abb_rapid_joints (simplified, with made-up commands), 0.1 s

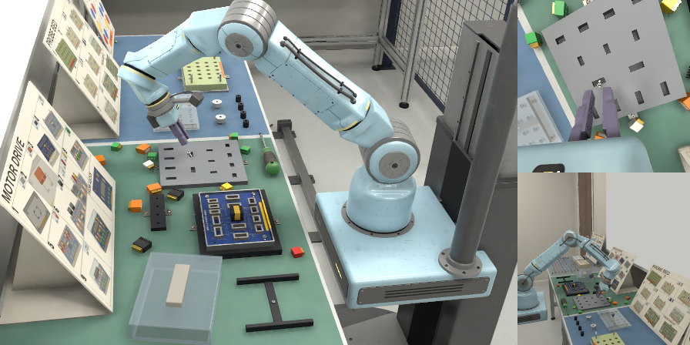R joints 7 45 -29 88 -18 94 -54, 490 -219 61, -47 10 -88, 20 98 0, 14. Torso joints 420. Base. Camera 558 1150 852, -15 -83 -54, -99 16 4
MoveAbsJ [6.6,45.3,-29.2,88.0,-18.0,94.5,-54.4], v10, fine, tool0;
g_MoveTo 13.8;
Set_torso [420.3];
Set_base [0.0,0.0,0.0];

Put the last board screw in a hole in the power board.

MoveAbsJ [7.4,46.9,-29.2,86.7,-17.9,95.9,-53.8], v80, fine, tool0;
